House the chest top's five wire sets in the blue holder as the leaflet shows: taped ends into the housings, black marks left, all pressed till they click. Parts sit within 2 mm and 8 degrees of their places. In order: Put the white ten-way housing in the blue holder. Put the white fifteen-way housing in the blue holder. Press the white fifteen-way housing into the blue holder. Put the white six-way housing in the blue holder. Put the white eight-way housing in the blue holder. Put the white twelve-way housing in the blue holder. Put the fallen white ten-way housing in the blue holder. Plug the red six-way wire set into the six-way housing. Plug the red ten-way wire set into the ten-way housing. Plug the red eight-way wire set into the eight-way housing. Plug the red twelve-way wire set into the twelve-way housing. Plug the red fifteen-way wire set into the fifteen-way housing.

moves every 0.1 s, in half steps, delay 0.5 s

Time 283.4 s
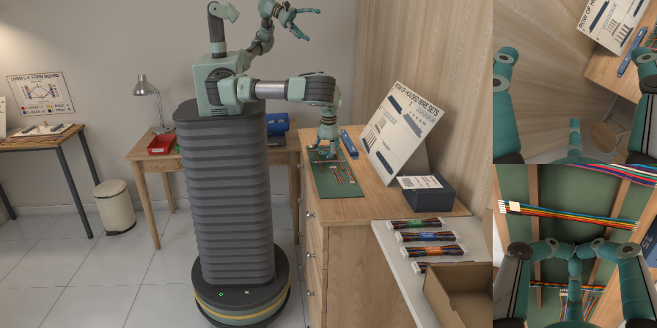C526 R572657570502600505591500459005t500490634i508506634m491506634e548569506 L566540662575549456439525425142t500582647i571459647m429459647e518558738

R498486498
R498472498
R500456500
R518454512500492498500
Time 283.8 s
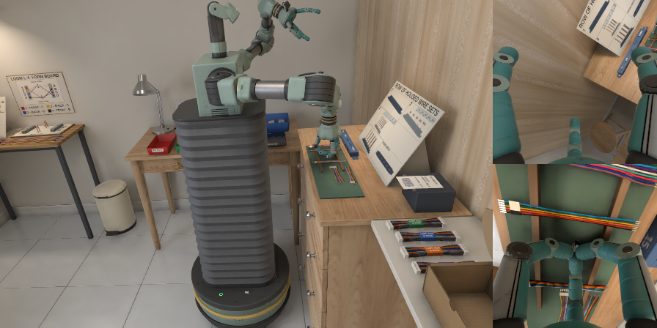C526 R572657570502600505591500459003t500489633i507506633m494505633e548569506 L566540662575549456439525425142t500582647i571459647m429459647e518558738

R546460531500480496500
R581472554499466494500
R608480573497456494500
R617486578497454494500
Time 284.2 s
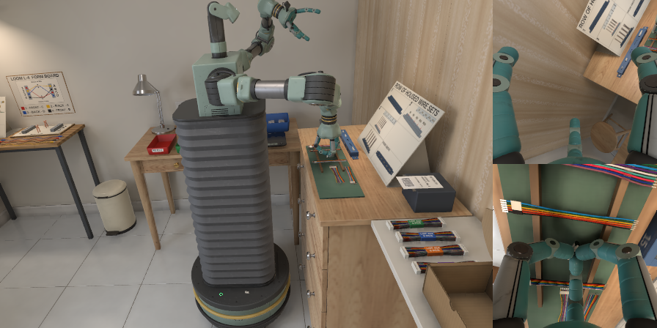C526 R572655570502600505591500459003t500490633i507506633m493506633e548568506 L566540662575549456439525425142t500582647i571459647m429459647e518558738

R608490573499456494500
R583502554499466494500
R558518531
R534522512500490496500i495494495
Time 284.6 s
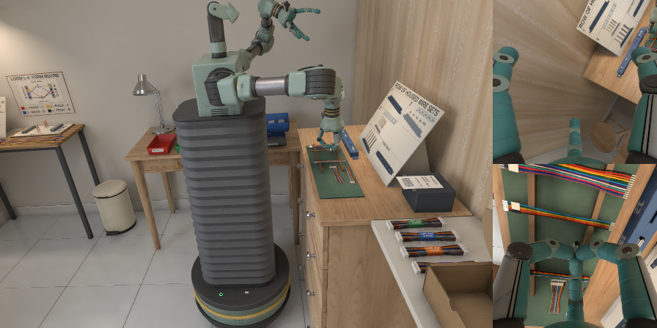C526 R578649573503600505594498467003t500490633i507506633m493506633e550564510 L566540662575549456439525425142t500582647i571459647m429459647e518558738

hold
R506506499
hold
hold
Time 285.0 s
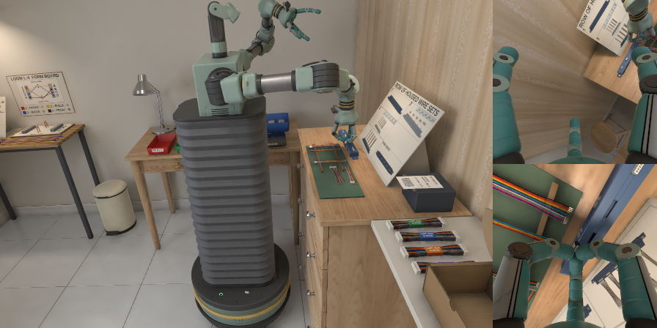C526 R596648585505600505599496490003t500490633i507506633m493506633e556564527 L567540663575549456439525425142t500582647i571459647m429459647e518558738

hold
hold
hold
R498500496
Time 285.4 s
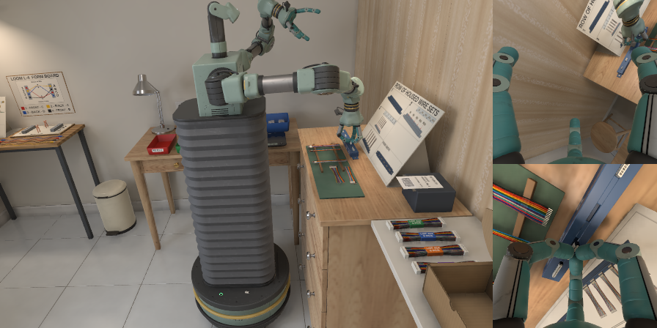C526 R600651587506600505600495494003t500490633i507506633m493506633e557567531 L566540662575549456439525425142t500582647i571459647m429459647e518558738

R498504498
R498506498
R496506499
R496504499
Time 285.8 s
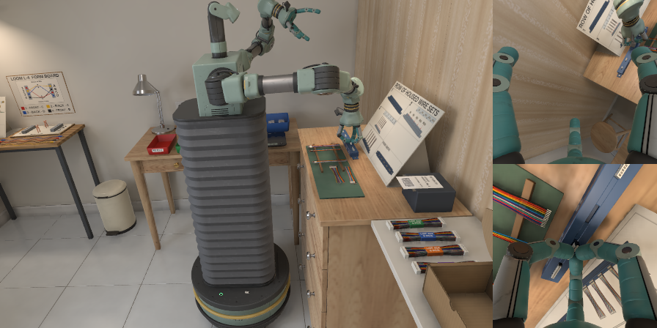C526 R600651587506600505600494494003t500490633i507506633m493506633e557567531 L566540662575549456439525425142t500582647i571459647m429459647e518558738

R496504499
R498504498
hold
R498502498t500504498i496493495m502496497
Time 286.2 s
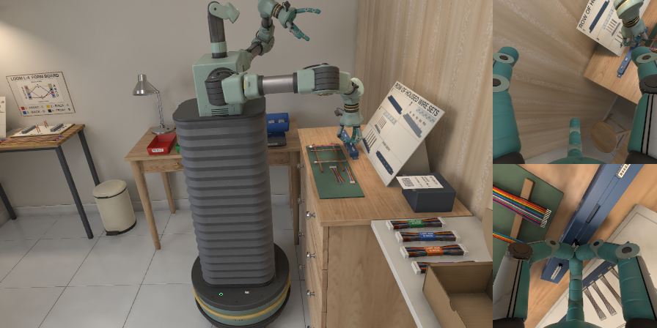C526 R600652587506600505600494494003t500490633i507506633m493506633e557568531 L566540662575549456439525425142t500582647i571459647m429459647e518558738

Rt500505497i495495496m504496496
hold
hold
R498502500495500507500
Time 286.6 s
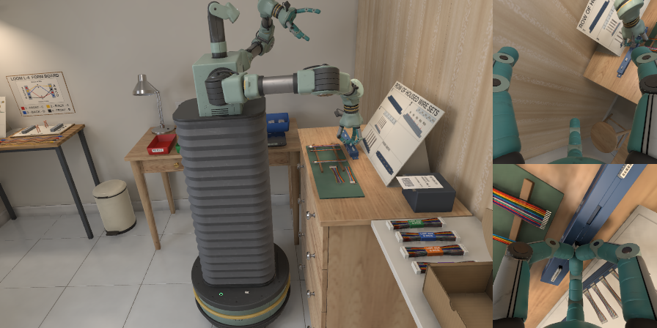C526 R600653587506600505600494494003t500490633i507506633m493506633e557569531 L566540662575549456439525425142t500582647i571459647m429459647e518558738

R498506500491500511500t500509495i490493493m509493492
R498512500490500513500t500514490i484489485m515489485
R498516500i484488484m516489484
R498524498t500515489i484488484
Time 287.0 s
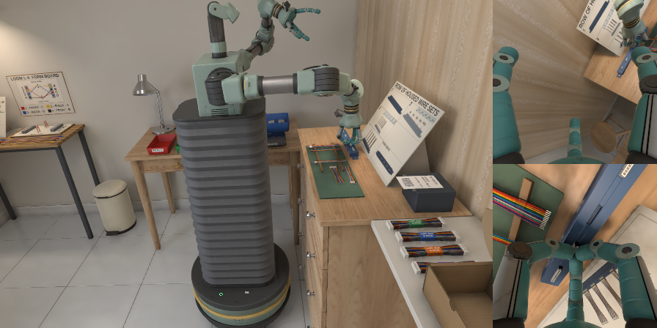C526 R600653587506600505600494494003t500490633i507506632m493506633e557569531 L566540662575549456439525425142t500582647i571459647m429459647e518558738

R498530498m517488484
Rt500516489i483487483m517487483
hold
R500516498i482486482m518487482
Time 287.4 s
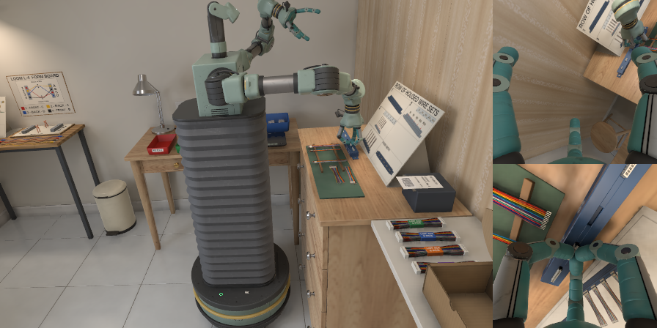C526 R600654587502600501600498494002t500490633i505506632m494506633e558569535 L566540662575549456439525425142t500582647i571459647m429459647e518558738

R498506498
R498496498t500517489i482486481m519486481
R498490498
R498488498
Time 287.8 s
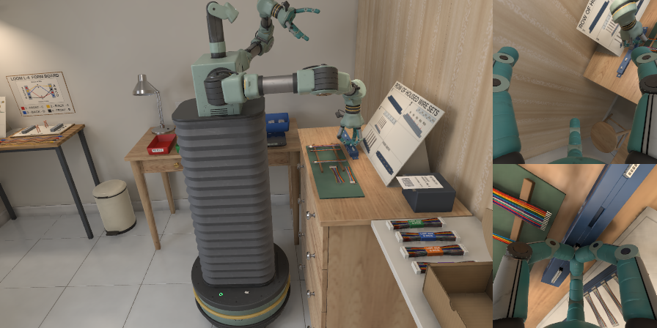C526 R600654587500600500600500494002t500490631i505506632m494506632e558570536 L566539662575549456439525425142t500582647i571459647m429459647e518558738

hold
hold
Rt500517487
Rm519486479
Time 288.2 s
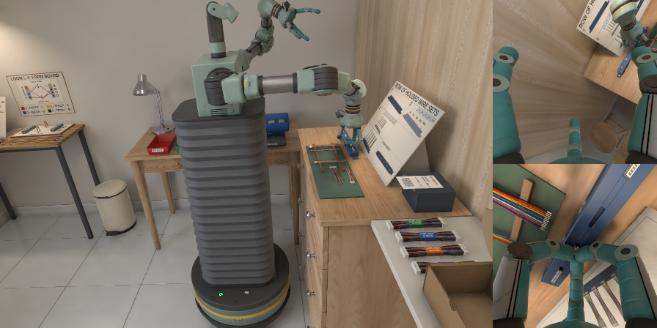C526 R600654587500600500600500494002t500490632i505506632m494506632e558570536 L566540662575549456439525425142t500582647i571459647m429459647e518558738

hold
hold
hold
hold
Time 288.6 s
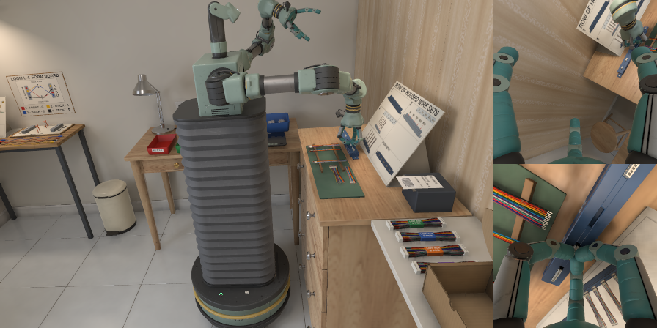C526 R600654587499600500600501494002t500491633i505506633m494506633e558569536 L567540662575549456439525425142t500582647i571459647m429459647e518558738

hold
Rt500517486
hold
hold
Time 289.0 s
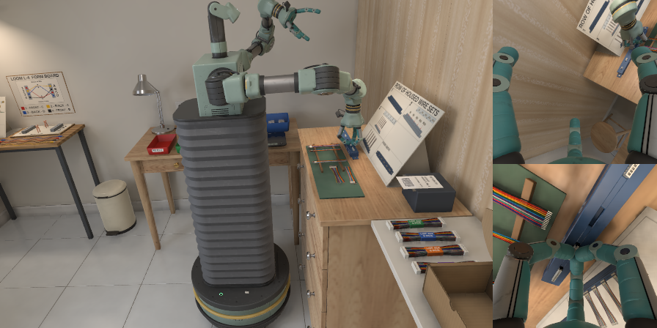C526 R600654587500600500600500494002t500491633i505506633m494506633e558569536 L566540662575549456439525425142t500582647i571459647m429459647e518558738

hold
hold
hold
hold
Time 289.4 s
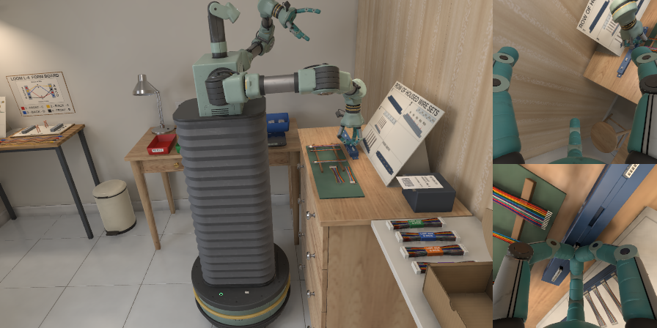C526 R600654587500600500600500494002t500491633i505506633m494506633e558569536 L566540662575549456439525425142t500582647i571459647m429459647e518558738

hold
hold
Rt500515489i484488483m516488483
Rt500506496i492494494m508494494
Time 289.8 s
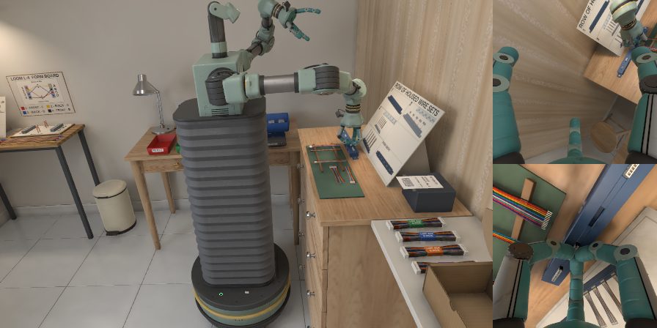C526 R600654587500600500600500494002t500491633i505506633m494506633e558569536 L566540662575549456439525425142t500582647i571459647m429459647e518558738

Rt500499500i501500500m499500500
R498492498t500498500i502501500m498501500
Rt500497499i503503500m498503500
Rt500496500i503503500m497503500
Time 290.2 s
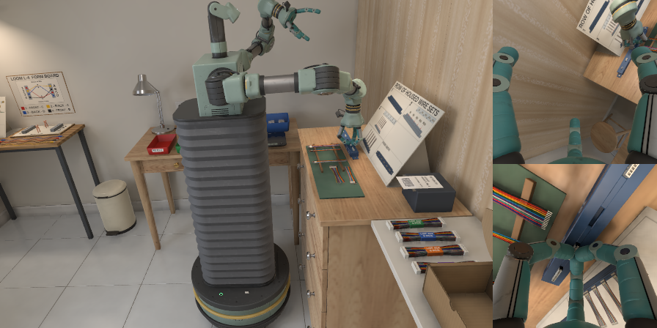C526 R600654587500600500600500494002t500491633i505506633m494506633e558569536 L566540662575549456439525425142t500582647i571459647m429459647e518558738

Rt500493500i508504500m492504500
Ri508502500
Rm494501499
hold
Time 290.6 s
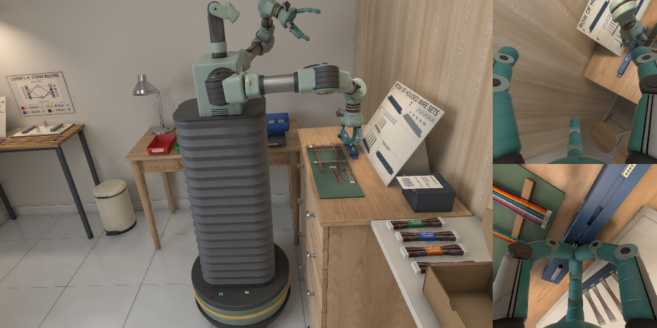C526 R600653587500600500600500494004t500489633i506506633m493506634e558568536 L566540662575549456439525425142t500582647i571459647m429459647e518558738

Ri501500500
hold
R498496498
R498494498
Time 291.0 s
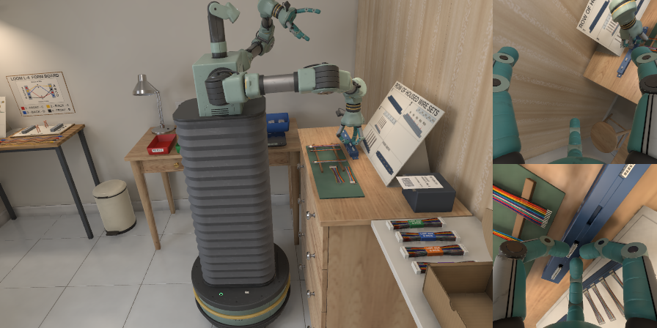C526 R600653587500600500600500494017t500483633i513509633m487510633e558568536 L566540662575549456439525425142t500582647i571459647m429459647e518558738

R498492498
R496476497
R493456495
R479448476502506500500
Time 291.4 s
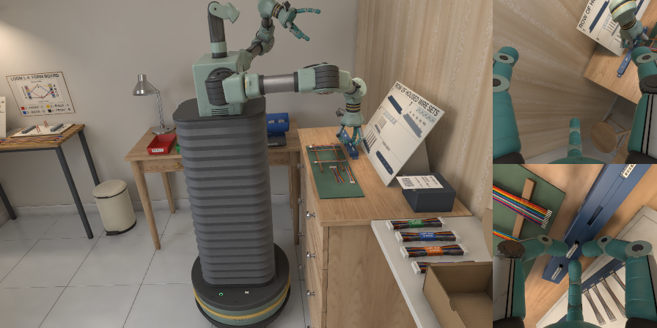C526 R600653587500600500600500494021t500481633i515510633m484510632e558568536 L566540662575549456439525425142t500582647i571459647m429459647e518558738

R462450454502512500500
R438460421502522500500
R418466395502528500500
R402470375502536500500
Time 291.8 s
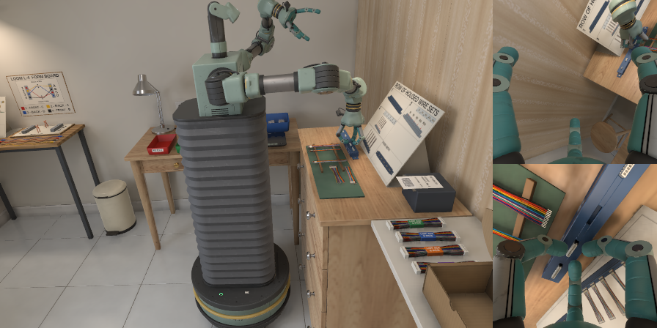C526 R600652587500600500600500494021t500481633i515510633m484510632e558568536 L566540662575549456439525425142t500582647i571459647m429459647e518558738

R392470364504538501500
R386470361504540501500
R384472359504540501500
R380478362502542502500
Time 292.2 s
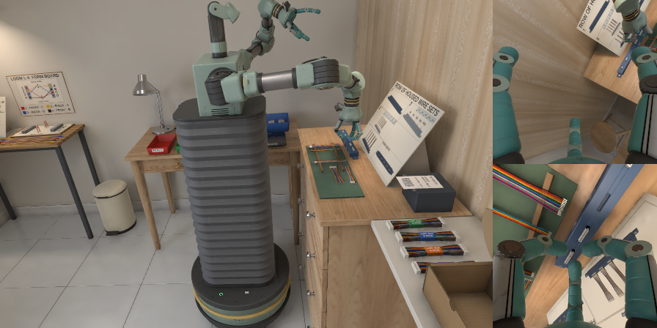C526 R596645582500600500599500489021t500481633i515510633m484510632e556562528 L566540662575549456439525425142t500582647i571459647m429459647e518558738

R376486364502542504500
R373498369502542504500
R369508373504540503500
R366522378504540503500
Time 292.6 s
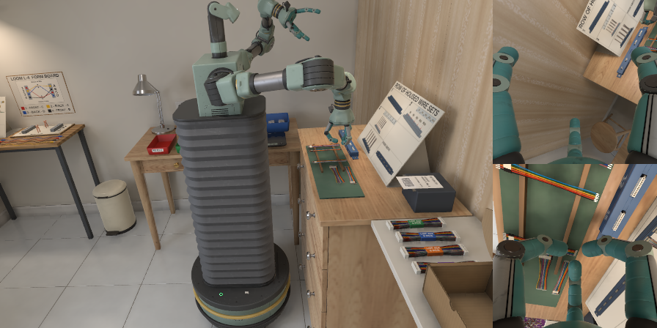C526 R581640562501600502595500470021t500481633i515510633m484510632e545557504 L566540662575549456439525425142t500582647i571459647m429459647e518558738

R362528382504540503500e319564404
R363534386502542504500e308576419
R361534388502542504500e293586439
R361540390502542504500e286586462
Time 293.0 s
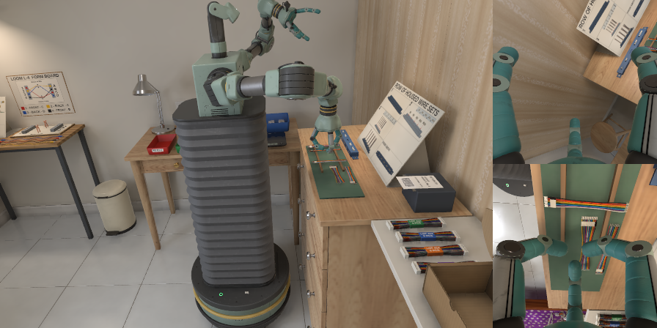C526 R562638540501600504586501449021t500481633i515510633m484510632e525556482 L566540662575549456439525425142t500582647i571459647m429459647e518558739

R360546395502542504500e280580483
R360566413506544503500e289570508
R363586437511546505500e308556524
R375610471519544506500e354530528
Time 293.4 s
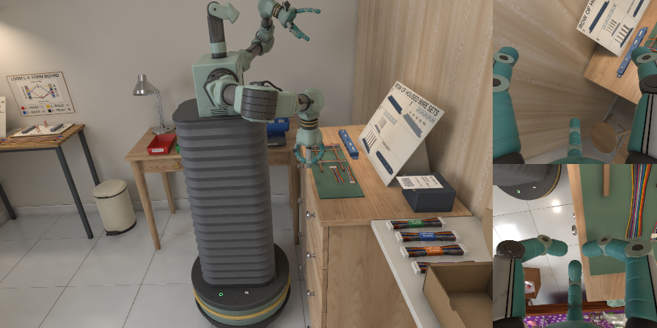C526 R541642521501600507573504432021t500481633i515510633m484510632e497565465 L566540662575549456439525425142t500582647i571459647m429459647e518559738

R392630503527542507500e412504521
R409642534531538506500e480482504
R424648554533536506500e549470486
R434648565533532506500e606480477
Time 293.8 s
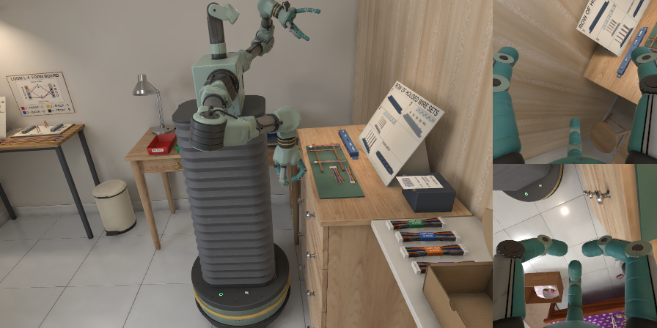C526 R520649504501600509555507417021t500481633i516510633m484510632e462579460 L566540662575549456439525425142t500582647i571459647m429459647e519559738

R438646568533530508500
R443634564531528508500e666534489
R447622559527526507500e651562501
R453610556525524507500
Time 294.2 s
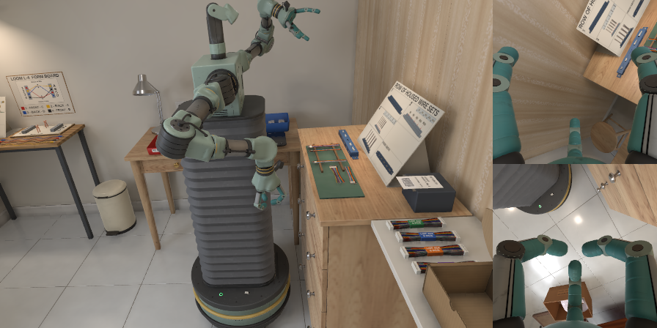C526 R502668502501598521534520408021t500481633i515510633m484510632e443581464 L566539662575549456439525425142t500582647i571459647m429459647e519559738

R453606558525522507500
R451604559527520509500
R454596554523518509500
R461582545519516508500
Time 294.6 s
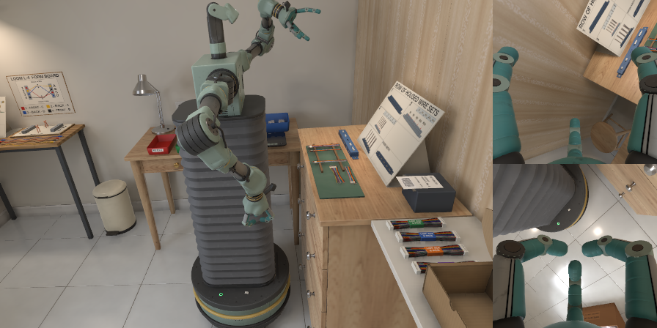C526 R492692512501593538517537409022t500481633i515510633m484510632e463580460 L566540662575549456439525425142t500582647i571459647m429459647e519559738

R473556530513512506500
R484530516
hold
R496502502
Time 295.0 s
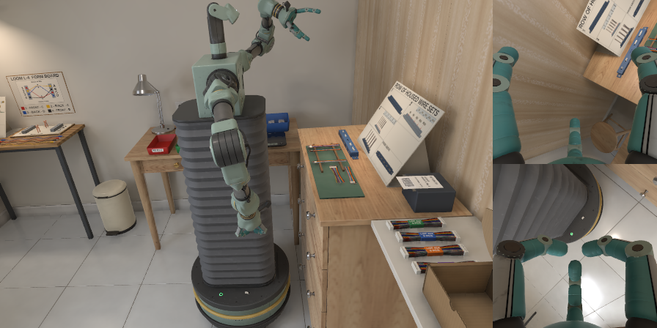C526 R485709521503587550504549413022t500481633i515510633m484510632e479594463 L566540662575549456439525425142t500582647i571459647m429459647e519559738

hold
hold
hold
hold
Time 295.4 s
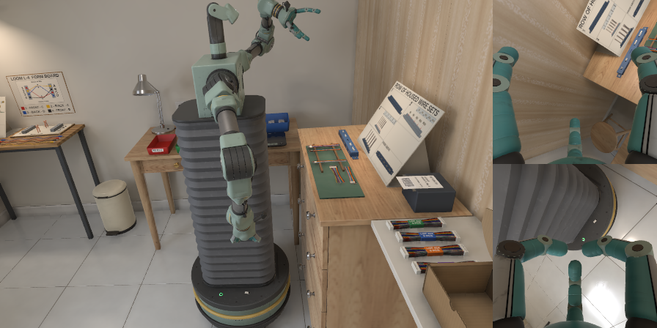C526 R480720527503582557496557418022t500481633i515510633m484510632e483607467 L566540662575549456439525425142t500582647i571459647m429459647e519559738

hold
R500498502
hold
hold
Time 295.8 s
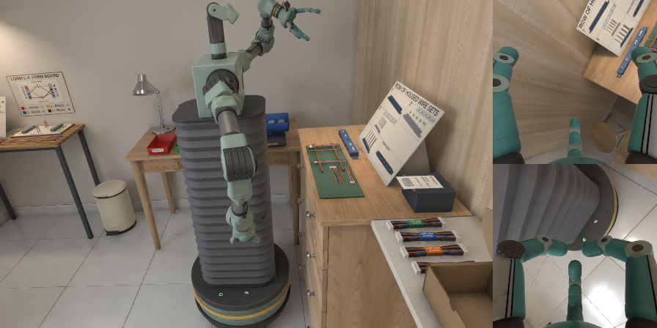C526 R480721527503582557495557418022t500481633i515510633m484510632e483607467 L566540662575549456439525425142t500582647i571459647m429459647e519559738

hold
hold
R498502500 L496500500
R498506500e508508501 L496506500e500508500
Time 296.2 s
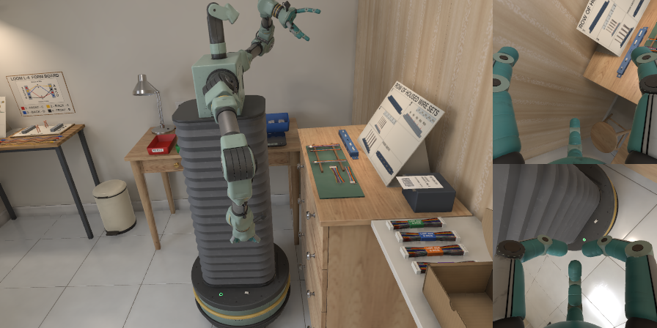C526 R480721527503582557495557418022t500481633i515510633m484510632e483607467 L566540662575549456439525425142t500582647i571459647m429459647e519559738

R498516500e508518501 L498514500e502518500
R498526500e506528501 L498526502e502530500
R498536502e502538500 L498536502e502540498
R498546500e500548500 L498546500e502550500
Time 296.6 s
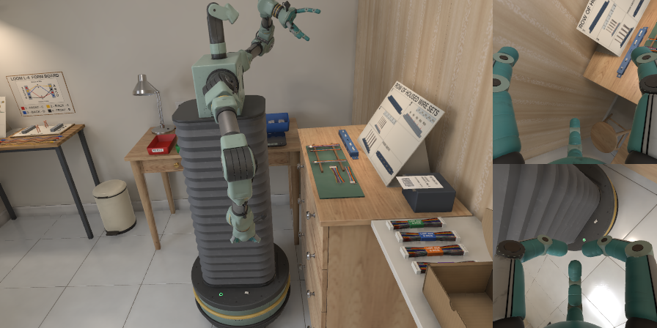C526 R480721527503582557495557418022t500481633i515510633m484510632e483608467 L566540662575549456439525425142t500582647i571459647m429459647e519559738

R498556502e502558502 L496556500e500558500
R498564500e504566503 L496564500e498564502
R500566500e507568505 L496566500e498566502
R498562500e504564503 L496562500e498562502
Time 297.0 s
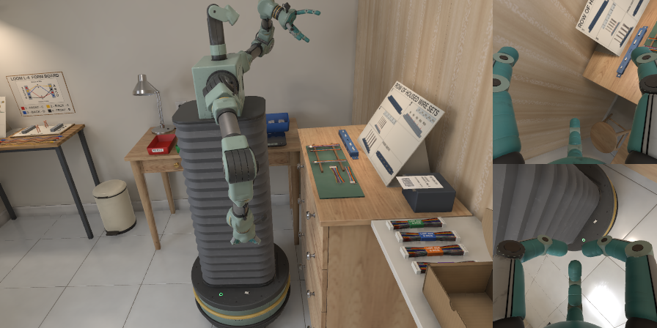C526 R480723527503582557495557418022t500481633i515510633m484510632e484610468 L566542662575549456439525425142t500582647i571459647m429459647e519561738

R498558500e502558502 L498556502e500560500
R498552500e500554500 L498550502e502554500
R500548500e500550498 L498548502e502552498
R500550500e500552498 L498550500e502554498
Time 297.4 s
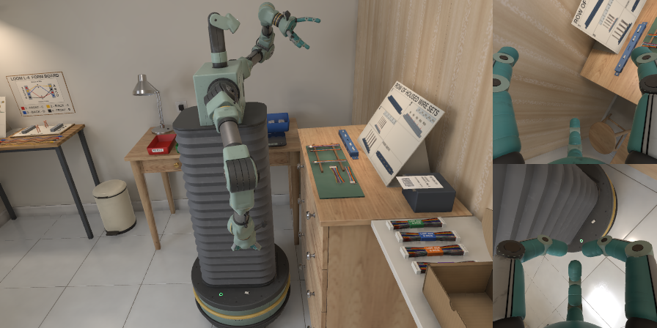C526 R480732527503582557495557418022t500481633i515510633m484510632e484618468 L566550662575549456439525425142t500582647i571459647m429459647e518569738

R500554500e502556498 L498554500e502556498
R498560500e502562502 L496560500e502562500
R498556500e502558500 L496554500e502558500
R498556500e502558500 L496556500e502558500
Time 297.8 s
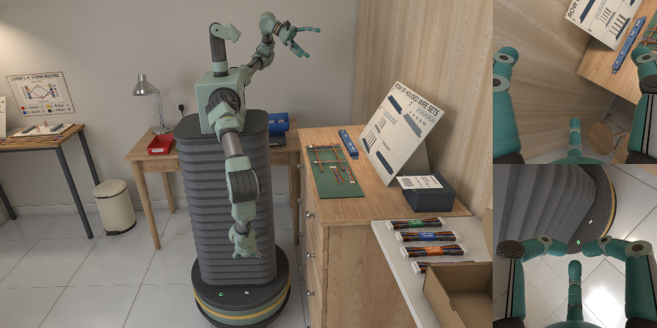C526 R480742527503582557495557418022t500481633i515510633m484510632e484628468 L566560662575549456439525425142t500582647i571459647m429459647e518579739

R498556500e502558500 L498556500e500558500
R498556500e500558500 L498556500e502560500
R498554500e500556500 L498554500e502558500
R498552500e500554500 L498550500e502556498
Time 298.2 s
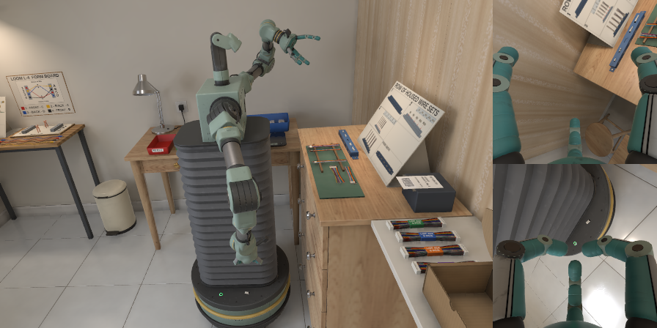C526 R480750527503582557495557418022t500481633i515510633m484510632e484637468 L566569662575549456439525425142t500582647i571459647m429459647e518588739

R500554500e502556500 L498554500e502556500
R500556502e502558502 L498556500e500558500
R500556502e502558502 L496556500e500558500
R498552502e502556500 L496552502e502556500
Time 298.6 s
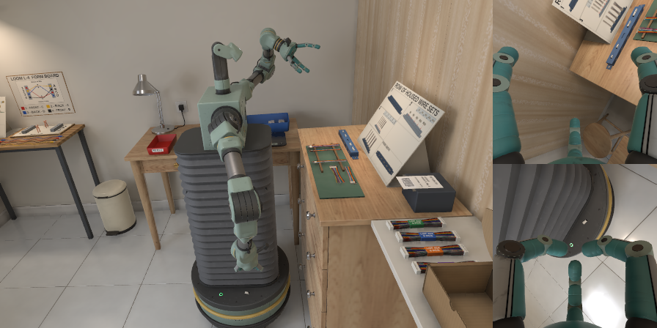C526 R480760527503582557495557418022t500481633i515510633m484510632e484646468 L566578662575549456439525425142t500582647i571459647m429459647e518597739

R498552500e502556500 L496552502e502556500
R498552500e502556500 L498552502e502556500
R498554500e502556500 L498554500e502556500
R500556500e502558502 L498556500e500558500
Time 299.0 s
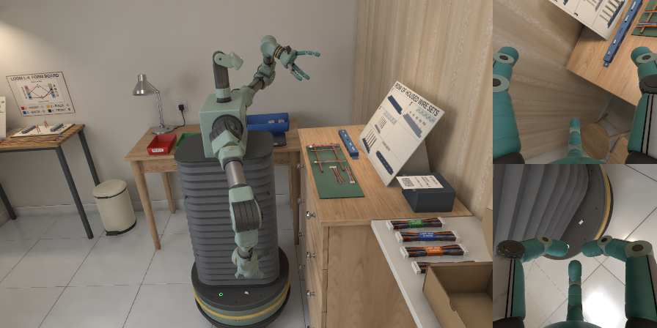C526 R480768527503582557495557418022t500481633i515510633m484510632e484655468 L566587662575549456439525425142t500582647i571459647m429459647e518606739

R500556500e502558500 L498554500e502556500
R500558500e500560500 L498556500e502560500
R498558500e500560500 L498556500e502560500
R498556500e500558500 L498556500e502560500
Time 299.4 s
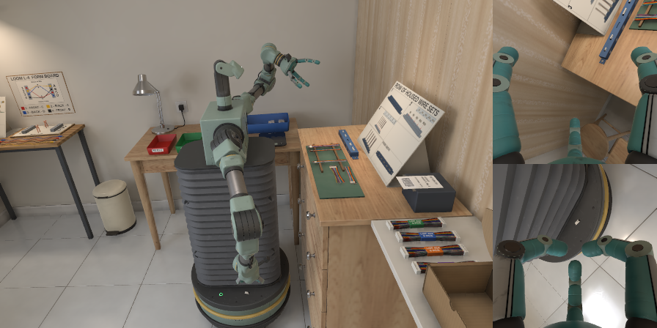C526 R480777527503582557495557418022t500481633i515510633m484510632e484664468 L566596662575549456439525425142t500582647i571459647m429459647e518614739

R498554500e500556500 L498556500e502558500
R500552500e500554500 L498552500e502556500
R500546500e500550498 L496546500e504552498
R500538500e497542494 L496538500e505544495
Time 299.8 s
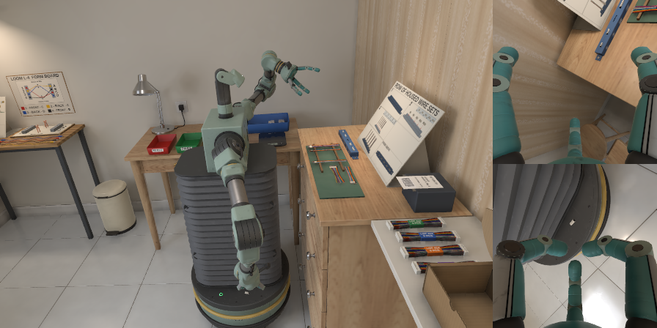C526 R480786527503582557495557418022t500481633i515510633m484510632e485673468 L566605662575549456439525425142t500582647i571459647m429459647e518623739

R498526500e497530494 L498526500e505532495
R498516500e498518496 L498516500
R498506502
hold
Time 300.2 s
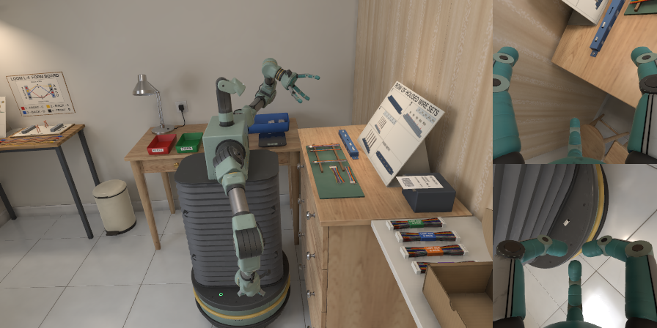C526 R480795527503582557495557418022t500481633i515510633m484510632e484682468 L566614662575549456439525425142t500582647i571459647m429459647e518632739

hold
hold
hold
hold
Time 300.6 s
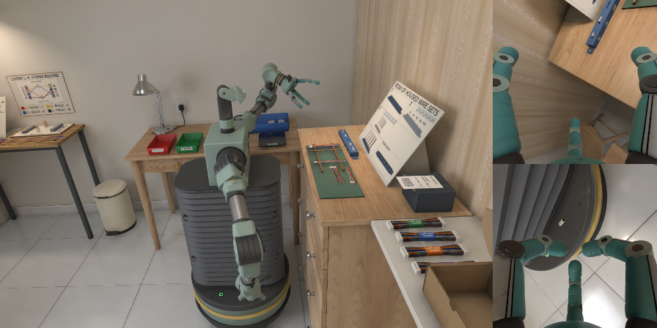C526 R480800527503582557495557418022t500481633i515510633m484510632e484687467 L566619662575549456439525425142t500582647i571459647m429459647e519638738

hold
hold
hold
hold
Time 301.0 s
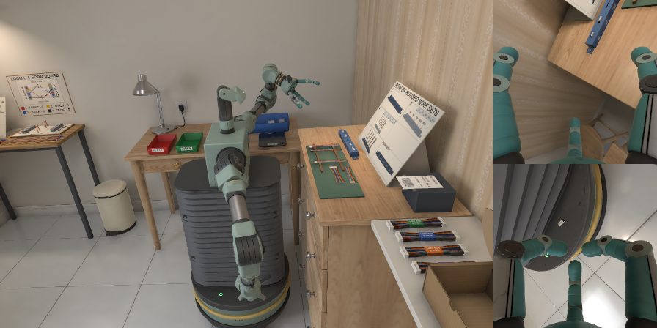C526 R480801527503582557495557418022t500481633i515510633m484510632e483687467 L566620662575549456439525425142t500582647i571459647m429459647e519639738

Re519502504
Re529502506
Re537502509
R499504504
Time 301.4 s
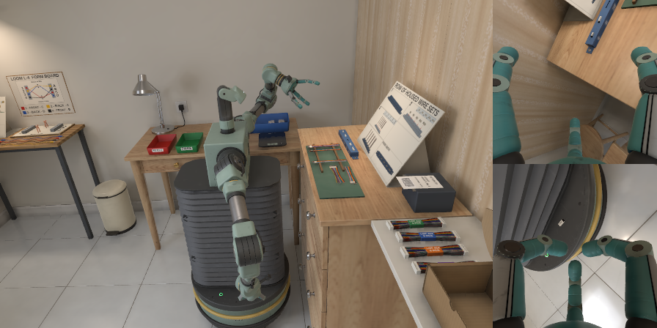C526 R480801527503582557495557418022t500481633i515510633m484510632e484688467 L566620662575549456439525425142t500582647i571459647m429459647e519639738

R497508510496500500500
R496514517494500499500
R492514519492500499500
R492514519
